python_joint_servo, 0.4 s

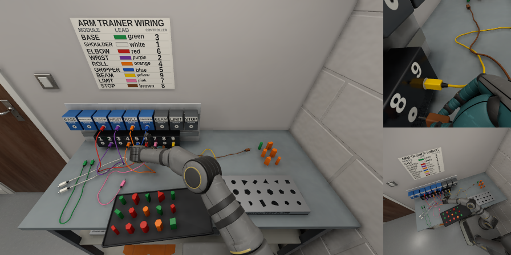R joints -27 62 34 62 97 -74 18, 588 307 59, 80 20 -56, -3 -93 -38, 3, tips 14 28 104, 13 50 106, 6 37 54. Torso joints 534. Base. Camera 25 159 667, 77 -1 -63, -1 -100 0
arm.servo_j([-0.468, 1.086, 0.588, 1.080, 1.695, -1.300, 0.313])
arm.gripper.move(0.003)
arm.move_thumb(0.014, 0.028, 0.104)
arm.move_index(0.013, 0.050, 0.106)
arm.move_middle(0.006, 0.037, 0.054)
torso.move(0.534)
base.move(0.000, 0.000, 0.000)

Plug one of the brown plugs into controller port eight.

arm.servo_j([-0.473, 1.129, 0.605, 0.971, 1.734, -1.331, 0.219])
arm.gripper.move(0.000)
arm.move_thumb(0.015, 0.035, 0.102)
arm.move_index(0.014, 0.042, 0.103)
arm.move_middle(0.005, 0.037, 0.054)
